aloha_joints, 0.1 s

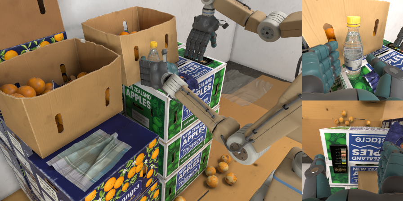R joints 59 21 50 20 -108 -87, 681 -311 1003, -1 0 -100, 0 100 0, 156, tips 0 -96 181, 43 93 184, 14 93 184, -14 93 184, -43 93 184. L joints 20 -6 86 41 -34 46, 719 25 1006, 85 -49 -18, -50 -87 1, 78, tips 0 54 180, 43 -50 183, 14 -50 183, -14 -50 183, -43 -50 183. Torso joints 585. Camera -17 809 1569, 57 -59 -57, -72 -70 0
[0.344, -0.098, 1.493, 0.714, -0.588, 0.808, 0.50, 0.000, 0.054, 0.180, 0.043, -0.050, 0.183, 0.014, -0.050, 0.183, -0.014, -0.050, 0.183, -0.043, -0.050, 0.183, 1.029, 0.374, 0.864, 0.352, -1.890, -1.522, 1.00, 0.000, -0.096, 0.181, 0.043, 0.093, 0.184, 0.014, 0.093, 0.184, -0.014, 0.093, 0.184, -0.043, 0.093, 0.184, 0.585]

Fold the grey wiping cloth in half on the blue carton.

[0.258, -0.083, 1.628, 0.721, -0.656, 0.810, 0.47, 0.000, 0.051, 0.180, 0.043, -0.047, 0.183, 0.014, -0.047, 0.183, -0.014, -0.047, 0.183, -0.043, -0.047, 0.183, 1.029, 0.374, 0.864, 0.352, -1.889, -1.522, 1.00, 0.000, -0.096, 0.181, 0.043, 0.093, 0.184, 0.014, 0.093, 0.184, -0.014, 0.093, 0.184, -0.043, 0.093, 0.184, 0.585]
